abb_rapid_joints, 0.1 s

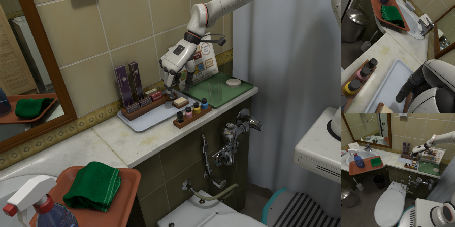R joints -11 20 96 26 60 -113, 627 231 68, 13 -2 -99, 15 99 0, 34, tips 21 28 177, 21 105 178, 9 62 105, -14 57 94, -30 55 84. Torso joints 390. Base. Camera -34 878 577, 63 -55 -55, -71 -69 -12
MoveAbsJ [-10.7,20.0,96.4,26.3,60.3,-113.1], vmax, fine, tool0;
g_MoveTo 33.9;
Set_thumb [20.8,28.2,176.6];
Set_index [21.3,105.1,178.3];
Set_middle [9.2,61.6,105.0];
Set_ring [-13.9,57.5,93.5];
Set_little [-30.3,55.1,84.2];
Set_torso [389.7];
Set_base [0.0,0.0,0.0];

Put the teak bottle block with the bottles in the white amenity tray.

MoveAbsJ [-11.1,19.6,96.0,24.9,60.4,-110.5], vmax, fine, tool0;
g_MoveTo 31.6;
Set_thumb [21.8,30.2,176.6];
Set_index [21.3,102.1,178.3];
Set_middle [9.2,61.7,105.3];
Set_ring [-14.0,57.5,93.6];
Set_little [-30.0,55.1,84.2];
Set_base [0.1,0.1,0.0];
